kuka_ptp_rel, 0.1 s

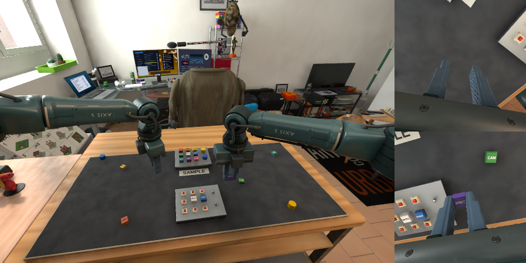R joints 90 26 -94 89 -90 86 54, 492 -91 92, 0 0 -100, 15 -99 0, 18. L joints 103 31 -112 86 -77 76 -7, 516 157 103, 0 0 -100, -85 -53 0, 31. Torso joints 367. Base. Camera 119 3 497, 84 3 -53, 3 -100 0

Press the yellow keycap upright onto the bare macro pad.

R: PTP_REL {A1 0.00, A2 -1.80, A3 0.15, A4 1.77, A5 -0.10, A6 0.12, A7 3.57}
R: GRIP(0.0)
L: PTP_REL {A1 -0.68, A2 1.39, A3 -0.05, A4 -2.82, A5 0.15, A6 0.24, A7 -1.47}
